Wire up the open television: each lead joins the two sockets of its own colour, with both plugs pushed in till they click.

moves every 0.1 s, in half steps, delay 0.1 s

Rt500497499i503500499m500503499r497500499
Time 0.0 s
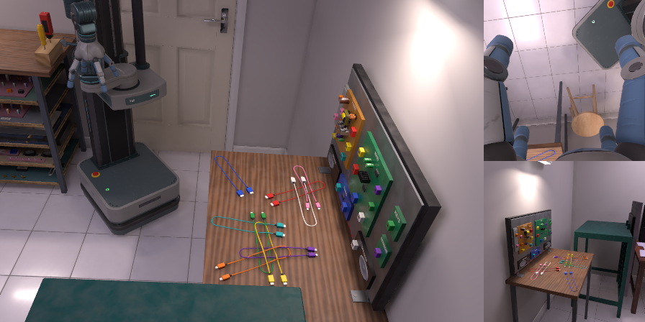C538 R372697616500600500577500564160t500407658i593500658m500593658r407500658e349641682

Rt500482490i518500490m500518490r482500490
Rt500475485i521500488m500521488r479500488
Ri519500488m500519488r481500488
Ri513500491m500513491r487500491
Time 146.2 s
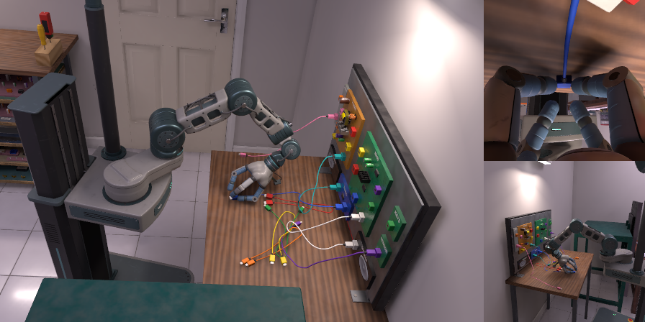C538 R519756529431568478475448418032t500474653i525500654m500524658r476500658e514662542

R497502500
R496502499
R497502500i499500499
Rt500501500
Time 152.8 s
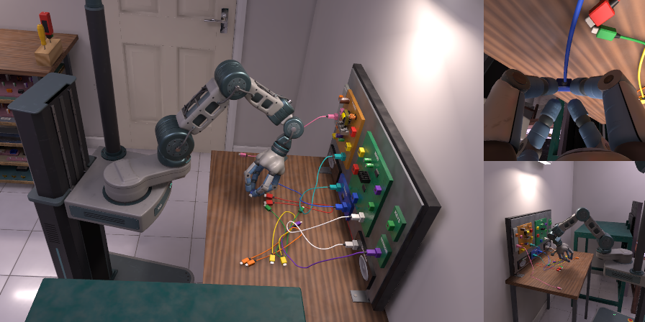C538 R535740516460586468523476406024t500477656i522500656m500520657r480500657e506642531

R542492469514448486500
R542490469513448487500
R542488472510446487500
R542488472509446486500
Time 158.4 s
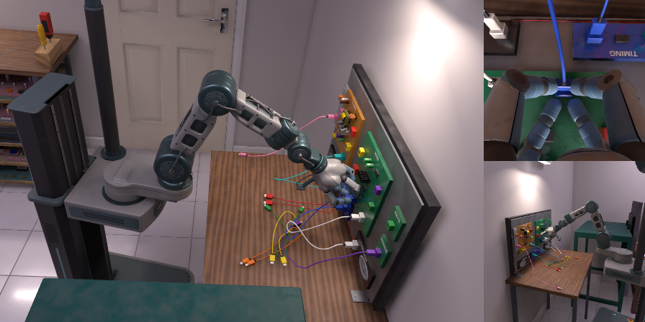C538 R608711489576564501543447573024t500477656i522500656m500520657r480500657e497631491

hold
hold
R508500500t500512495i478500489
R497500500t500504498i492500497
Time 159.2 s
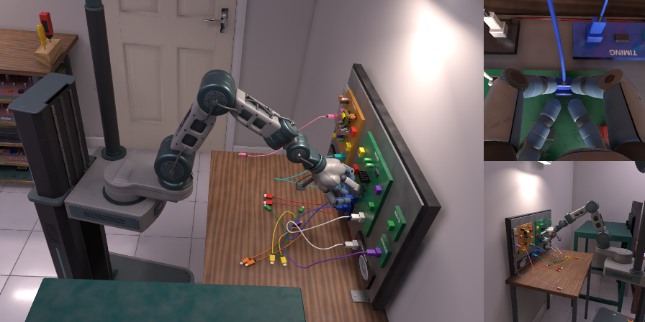C538 R607711489577563501543446573027t500475656i524500657m500520657r480500657e496631490

R424464500t500492501
R418456497501502501500t500496501i505500501m500507500
R414466490507514510500t500500501
R415484480514526517500
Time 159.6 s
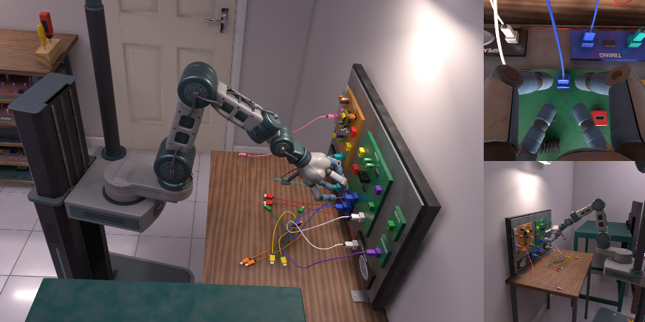C538 R593705489577563501543446572046t500466657i533500657m500531657r469500657e481626491

R431512470520536523500
R449534463523544525500
R458546460523548528500
R459546462523550528500
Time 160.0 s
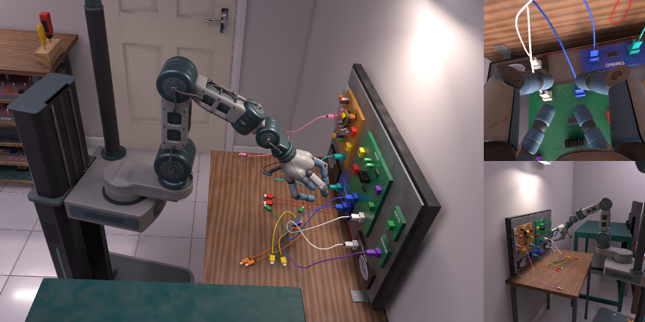C538 R578707483567574493566445552046t500467658i533500657m500532657r468500657e471625492

R459546462521550527500
R459548462518550524500
R460546463517552523500
R460544463517552523500
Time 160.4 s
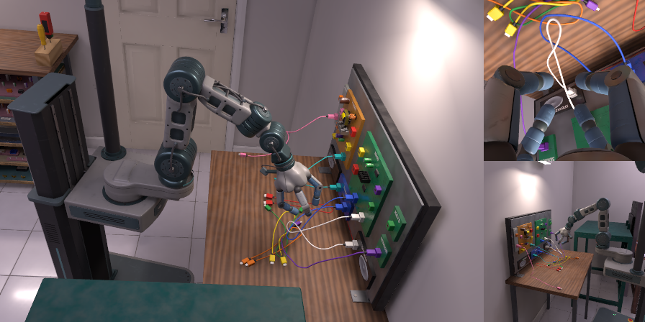C538 R569717475547587485588455516046t500467658i533500657m500532657r467500657e476625494

R462546462516552521500
R462546462514554520500
R462546462511554520500
R462546462510554521500
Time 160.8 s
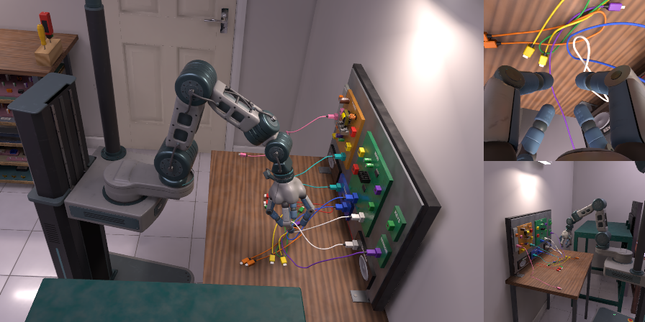C538 R561726468529594482593467481046t500467658i533500657m500532657r467500657e483627492

R463556463508552520500
R465564467508548517500
R476566479506534511500
R487560487501518507500
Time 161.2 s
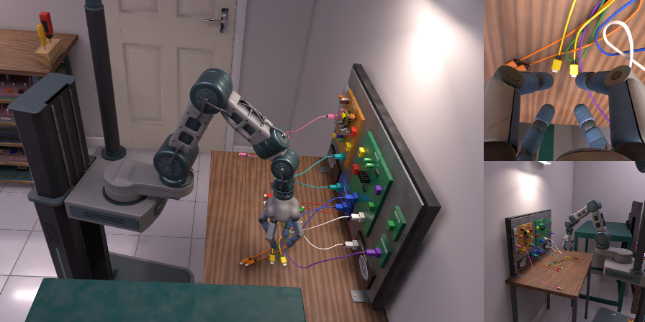C538 R551739459506598482579485441046t500467658i533500657m500532657r467500657e494630489

R496536496500506503500
R499512499
hold
hold
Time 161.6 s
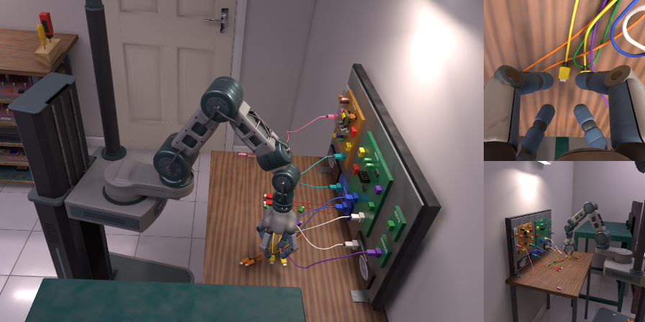C538 R550747458501598483574488434046t500467658i533500657m500532657r467500657e500633486

hold
R500516483t500503499i496500499m500496499r504500499
R501534467500498500500t500513495i481500493m500482493r518500493
R501542467t500505498i493500498m500494498r506500498
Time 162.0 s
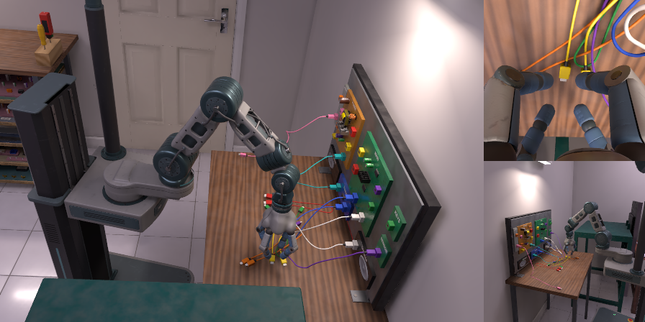C538 R550748457501598483574487434045t500468657i533500657m500532657r468500657e501634485

R500538480t500513495i480500491m500481492r519500492
R499530496t500499501i499500501m500500501r500500501
R500524503t500507498i489500496m500489496r511500496
R500514511t500491504i514500506m500513506r487500506
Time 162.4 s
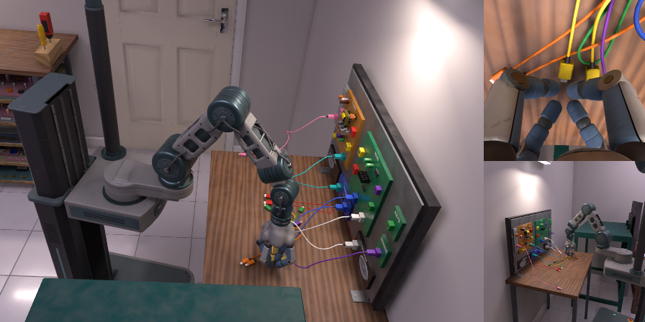C538 R550756452501598483575488435018t500480653i516500651m500516652r484500651e506638481

R501506516
R501502513t500490504i516500506
R500502506i513500504
Rt500499501i504500502
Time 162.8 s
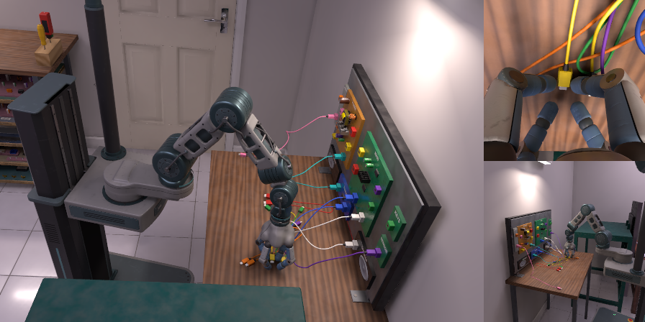C538 R550758454501598483575487435037t500471657i527500656m500527657r473500657e507638482

hold
hold
R501500501t500506499i494500499m500495500r505500500
R503500503500502500500i494500499
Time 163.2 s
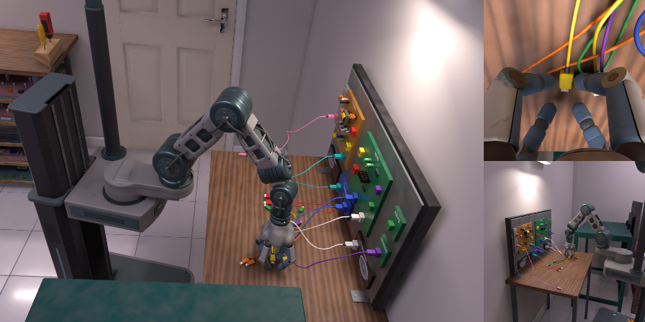C538 R550758455501598483575487435040t500470658i530500658m500529657r471500657e507638482

R504502504t500506500i494500500m500495500
Rt500506498i489500496m500490496r510500496
Rt500517492i473500486m500474486r526500486
Ri476500486m500477487r523500487
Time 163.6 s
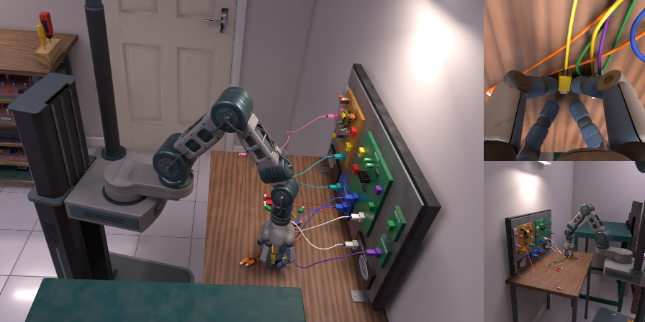C538 R551758455501598483574488434027t500477657i524500657m500523657r477500657e507639483

Rt500513494i481500490m500486493r514500493
R499500499t500510496i484500493m500496499r504500499
R496500487496504501500t500509497i486500494m500498500r502500500
R492498475493506501500t500508497i487500494m500499500r501500500
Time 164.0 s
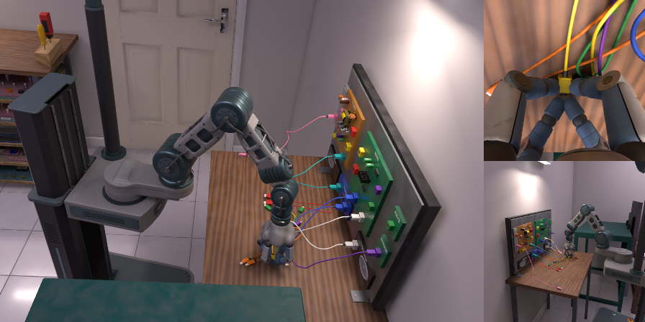C538 R550758455501598482574487434012t500479656i522500656m500510651r490500651e507639483

R489496469489508500500t500506497i489500495m500501500r499500500
R487496465487510501500t500504498i492500497m500504502r496500502
R487498462486510500500t500502499i495500498m500506503r494500503
R486500455484512501500i496500499m500506503r494500503
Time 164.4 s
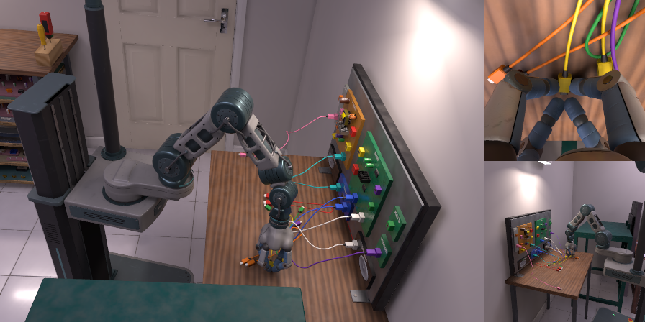C538 R548758448499597475570483431016t500478657i522500657m500513653r487500653e507639482

R483498452483512500500t500502499
R485498453483512500500
R485500459484510501500
R487500465487510501500t500503499i494500498r501500500
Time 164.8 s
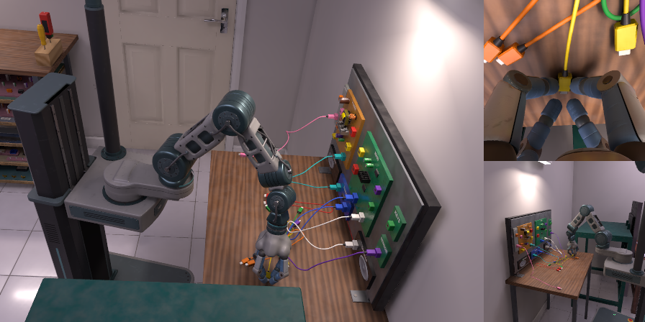C538 R545758438496593464564475427021t500478657i523500657m500518655r482500655e509640481

R493500479t500504499i493500497m500498499r502500499
R497500492497502500500
hold
Rt500503499i495499498m500501500r499500500
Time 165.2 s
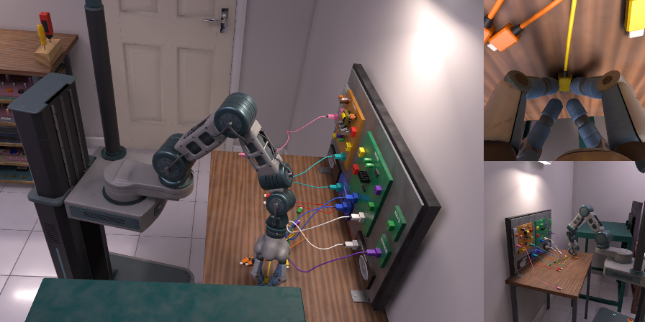C538 R543757434495592460561472426020t500478657i522500657m500517655r483500655e510641480

Rt500502499i496499498m500502501r498500501
Rt500501499i498500499m500501500r499500500
Rt500501500i499500500m500499500r501500500
R501498501t500498500i502500500m500501500r499500500
R501496501t500496500i504500500m500504500r496500500
R500496503493502501500t500493500i506500500m500508501r492500501
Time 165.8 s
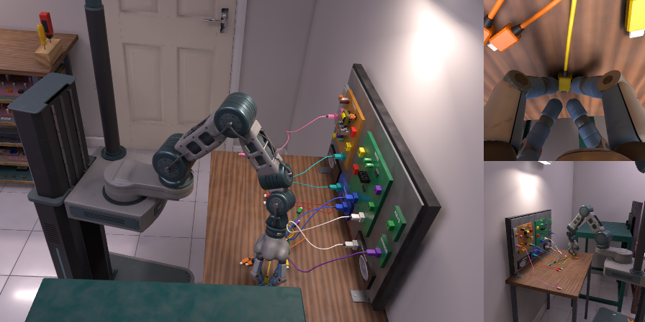C538 R543757434495592460561471426021t500477657i524500658m500517655r483500655e510641480

R501496507482504504500t500493500i506500500m500509502r491500502
R504496513472506506500t500496500i504500500m500508502r492500502
R503496514466508506500t500499500m500506502r494500502
R501500513466510506500m500504501r496500501
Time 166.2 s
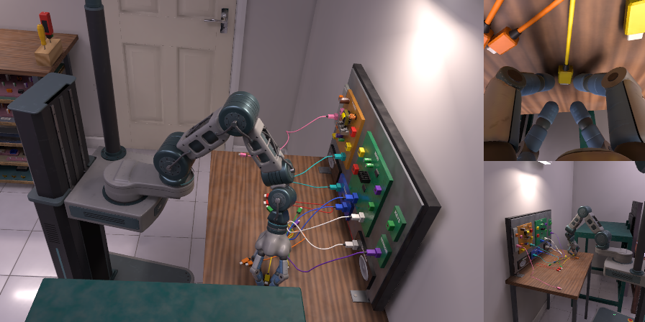C538 R544756435491586450560465428037t500469657i530500658m500526656r474500656e513643486

R503502511467510507500
R501502510475508506500
Rm500501500
hold
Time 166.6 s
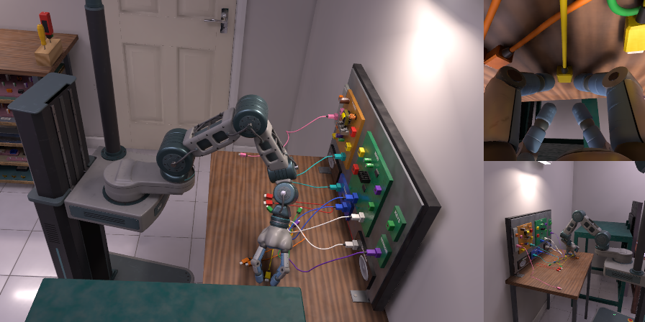C538 R544756437484573434557452434041t500470657i530500657m500529657r471500657e522651496

hold
hold
R503502511
R507502524
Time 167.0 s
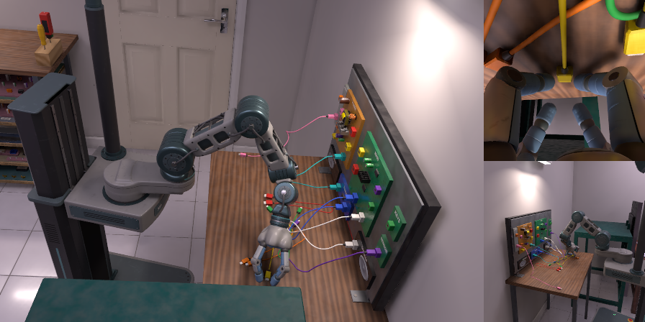C538 R544756437484572433557451434041t500470657i530500657m500530657r470500657e522652497

R508500531
R507500527
R504500516
hold
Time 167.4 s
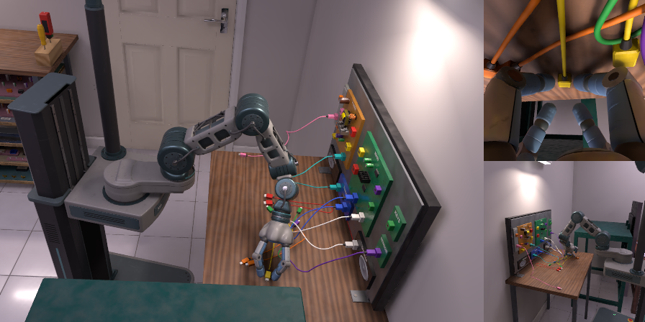C538 R545756442484572433557451434041t500470657i530500657m500530657r470500657e522652501

hold
hold
R500502500t500504500i496500500m500496500r504500500
R501504499
R501504499t500504500i496500500m500496500r504500500
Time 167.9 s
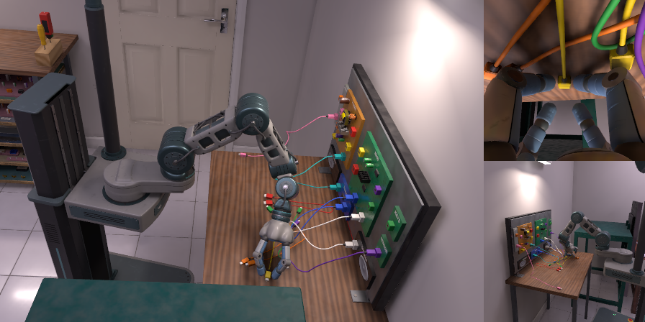C538 R545756443484572433557451434038t500472657i528500657m500528657r472500657e522653502

R499504499t500504500i496500500m500496500r504500500
R497506500t500504500i496500500m500496500r504500500
Rt500499500i499500500m500499500r501500500
R500506500t500512494i481500490m500480490r520500490
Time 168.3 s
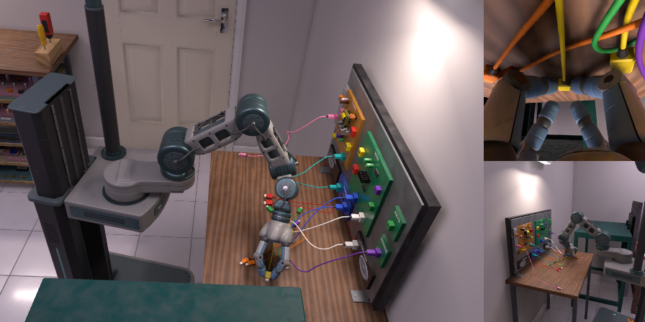C538 R545757443484572433557451434028t500477657i523500657m500524657r477500657e523653501

Rt500524486i464500476m500464476r536500476
R501506499t500529482i458500469m500459469r540500469
R501504499t500522487i466500477m500478484r522500484
R500504500t500516491i474500484m500487491r513500491
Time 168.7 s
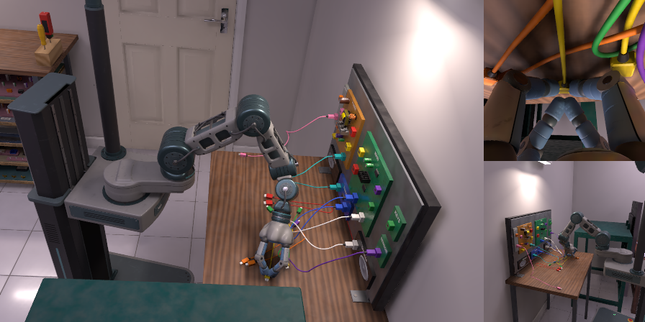C538 R546758443484572433557451434010t500480655i520500655m500509650r492500649e523654501

Rt500516492r513500492
Rt500519490i470500481m500483488r517500488
Rt500522487i466500476m500479484r521500484
Rt500524485i463500472m500475480r524500480
Ri463500473m500476481r524500481
Rm500476481
Rt500525485i462500471m500475480r525500480
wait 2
Rt500524487m500510507r490500507
hold
Rr490500507
Rm500506504r493500504
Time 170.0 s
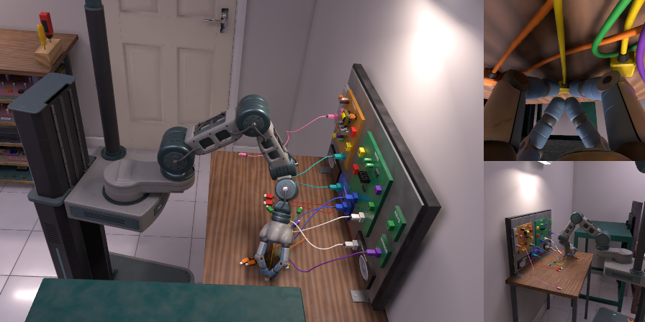C538 R545758443484572433557451434015t500480655i520500655m500514654r487500654e523654502

hold
hold
hold
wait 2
R500474500
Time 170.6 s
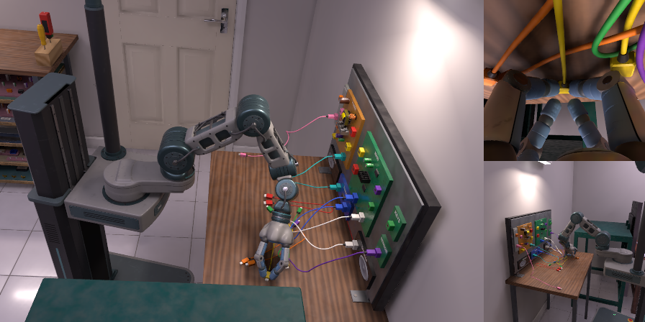C538 R546758443484572433557451434021t500480655i520500655m500520658r480500657e523654502

R501442504500496500500
R504418516503490500500
R510414533506482500500
R520422554510470501500
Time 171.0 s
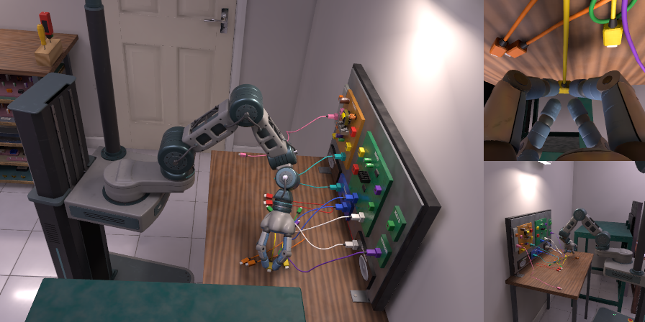C538 R546745445488573433560452436021t500479655i520500655m500520658r480500657e517646503

R525432571511460503500
R528444585513452501500
R531450591513448501500
R531454593513446501500
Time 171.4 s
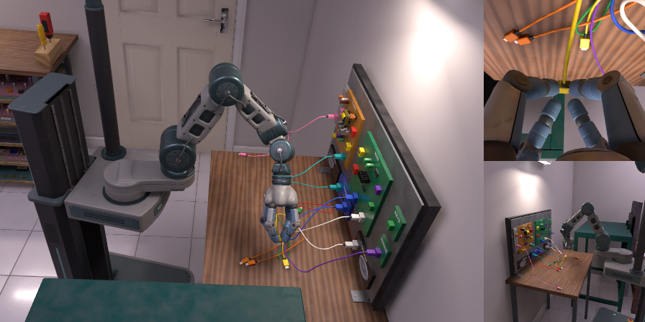C538 R551733459504578437576457451021t500479655i520500655m500520658r480500658e502634508

R532454592510444501500
R532454592507444499500
R531454591504444496500
R531454591503444494500
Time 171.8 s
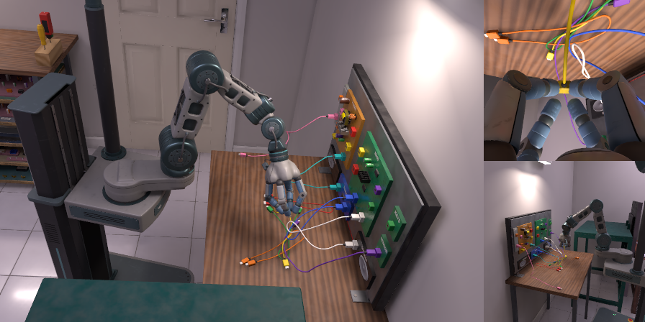C538 R559722481530582451590459487021t500479655i520500655m500520658r480500658e486628511

R532454592501444493500
R534454591500446492500
R534456591497446489500
R532456589496446487500
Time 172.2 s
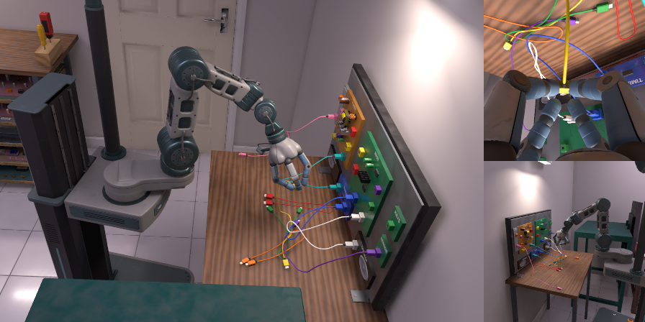C538 R567712501551580468586454523021t500479655i520500655m500520658r480500658e475625510

R532456589494446486500
R532456589492446483500
R537458588490448482500
R547462578492456483500
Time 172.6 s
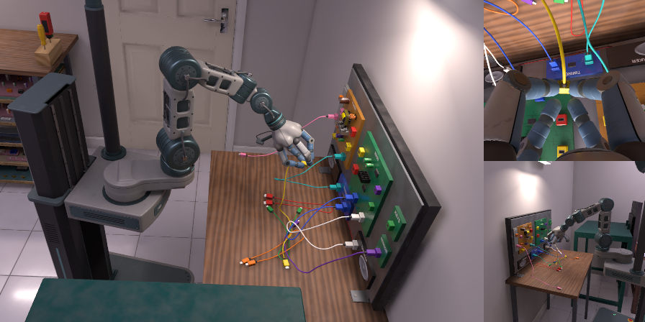C538 R574703521569572487564448556021t500479655i520500655m500520658r480500658e470625509

R558470561493464487500
R568480543496476490500
R571486526497484494500
R566494513
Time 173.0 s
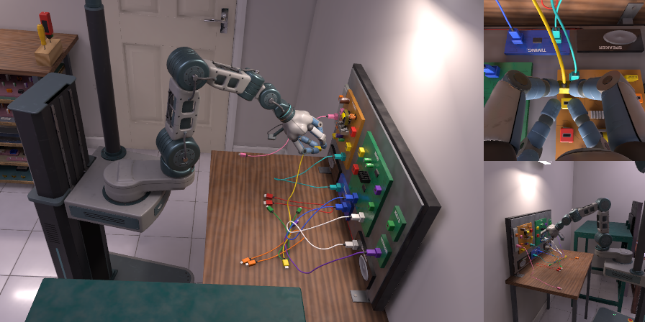C538 R585697533576565500546447571021t500479655i520500655m500520658r480500658e475625510

R557498503501498499500
R533500499
R511500497
hold
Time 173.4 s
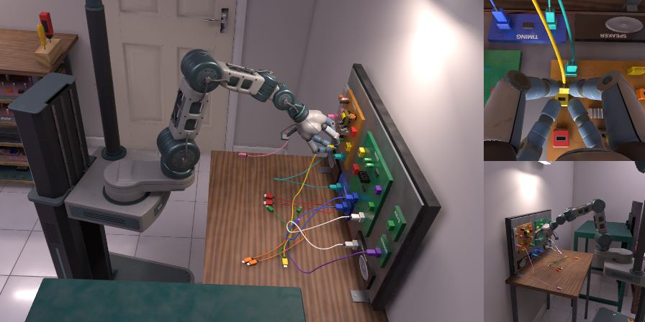C538 R596696535576565502543447573021t500479655i520500655m500520658r480500658e484627512

hold
hold
hold
R516492499499500501500
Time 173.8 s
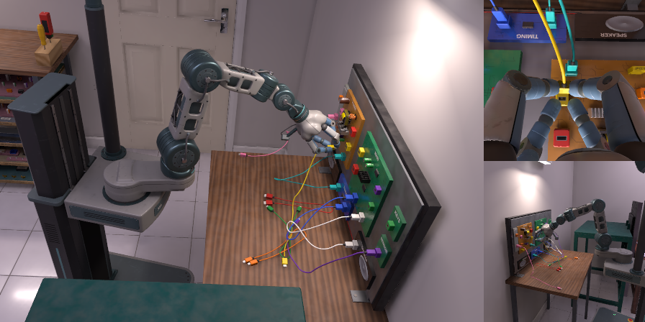C538 R596696534576565502543447573021t500479655i520500655m500520658r480500658e484627512

R531486497
R534490497499500501500
R527494496
R517498500
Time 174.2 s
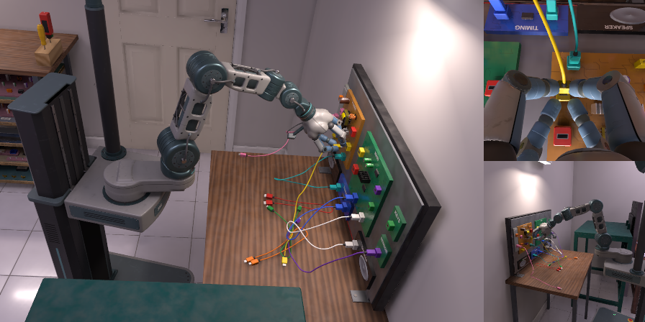C538 R602694534576565501544448573021t500479655i520500655m500520658r480500658e488628512

R511500500
R507500501
R506498500
R506498500
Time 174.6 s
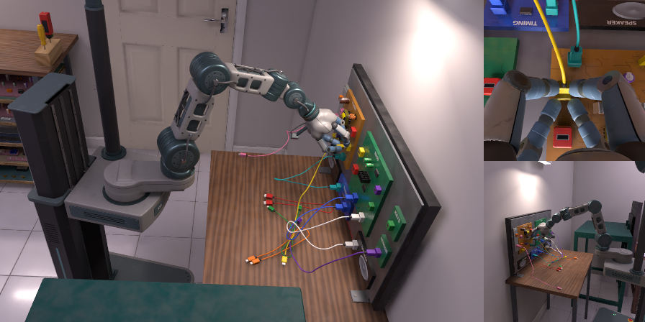C538 R604694534576565501544448573021t500479655i520500655m500520658r480500658e490629513

R508498500
R511498500
R513496499
R514496500
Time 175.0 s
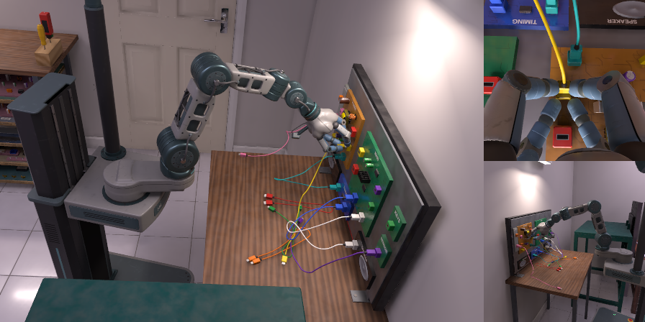C538 R605694534575566501544448573021t500479655i520500655m500520658r480500658e491629513

R517498500
R520498500
R524498501
R527500501
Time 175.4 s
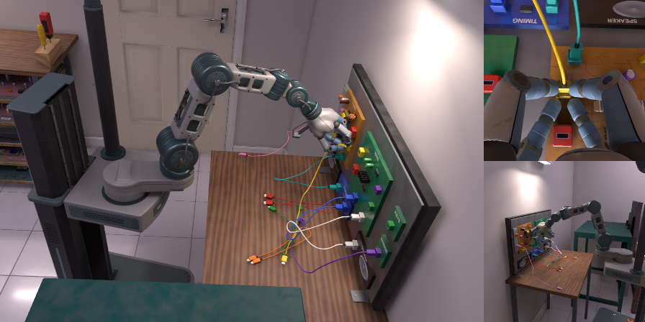C538 R605693534575566501544449573022t500479655i519500655m500520658r480500658e492630513

R527502501
R523502500
hold
hold
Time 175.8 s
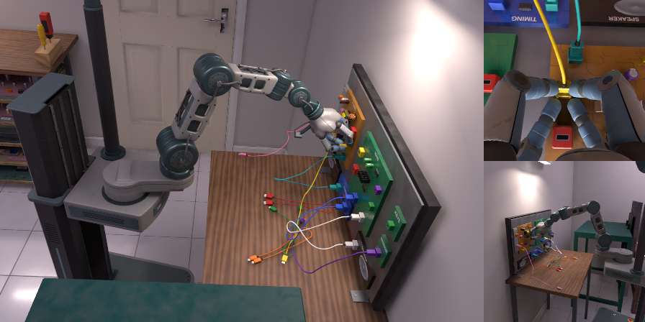C538 R607694534575567501545449574022t500479655i519500655m500520658r480500658e493630514

hold
R508500500t500513494i479500488
R497500500t500500499i499500500
R494500500500500497500t500498500i502500500m500502500r498500500
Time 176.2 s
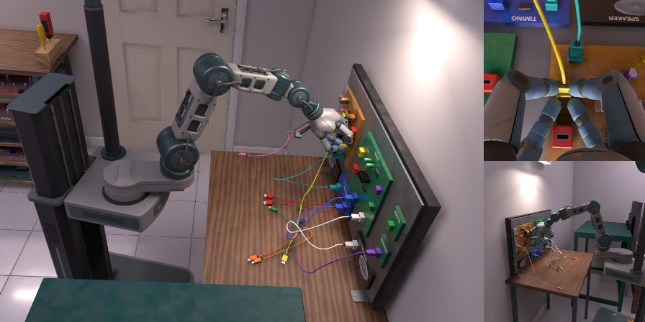C538 R607694534575566501544448573022t500479655i520500655m500520658r480500658e493630514

R492500500t500496500i503500500m500505500r495500500
R469494500t500494501i506500500m500511500r490500500
R445482498t500492501i508500501m500509500
R426466500
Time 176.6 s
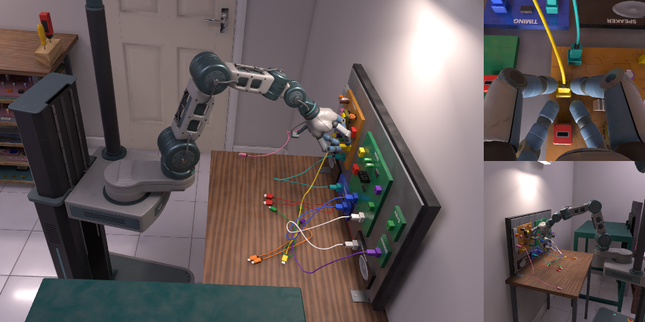C538 R604693534576565501544448573031t500474656i524500656m500524658r476500658e490629513

R421460497501504501500t500499501i503500502
R421468480506514506500t500501501i501500501
R427486460513526513500
R445516442518536518500
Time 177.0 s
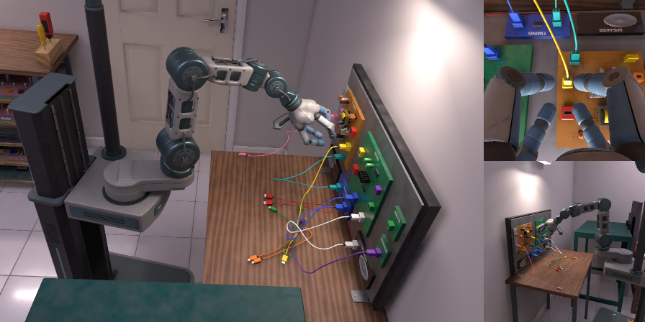C538 R586686531574567499549447569041t500470657i530500657m500530658r470500658e475625509

R463540429521544521500
R473554425523548523500
R476556425524550521500
R478556426521550518500
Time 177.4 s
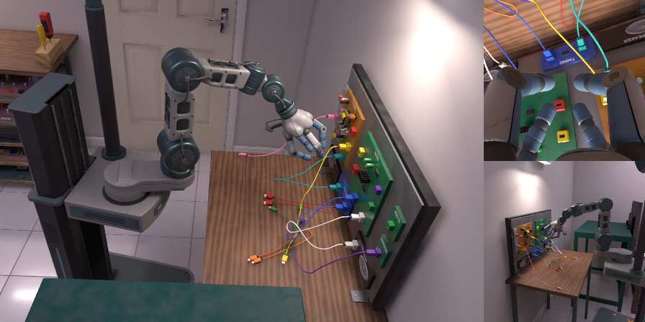C538 R578695517562578489575447540041t500470658i530500657m500530658r470500658e471625506

R479556425518550518500
R479554428518552518500
R479554428520552517500
R479554428517552517500
